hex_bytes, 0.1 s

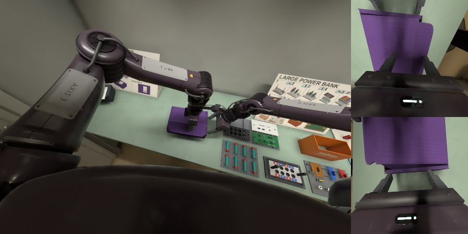R 205 626 326, -48 88 9, 18 0 98, 90. L 87 566 308, 0 100 0, -18 0 -98, 70. Base. Head 6 58. Camera 698, 0 85 52, 100 0 0

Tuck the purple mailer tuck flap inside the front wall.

8047FC7FC8008008002F47FB7F97C580080080056A800800800800800
